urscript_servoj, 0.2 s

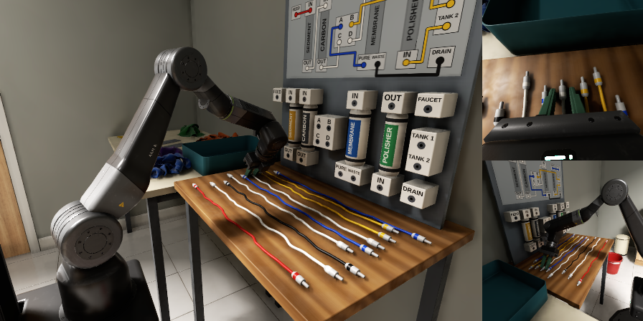R joints -14 44 65 43 66 -93, 631 232 816, 1 64 -77, 100 -1 0, 26. Torso joints 274. Base. Camera 95 -628 1171, 47 83 -29, 87 -50 -1
servoj([-0.2366, 0.7746, 1.1339, 0.7498, 1.1569, -1.6170])
rq_move(195)
set_torso([0.274])
set_base([0.000, 0.000, 0.0000])

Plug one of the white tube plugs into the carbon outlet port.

servoj([-0.2358, 0.7768, 1.1356, 0.7507, 1.1554, -1.6195])
rq_move(255)
set_base([0.000, 0.000, -0.0001])
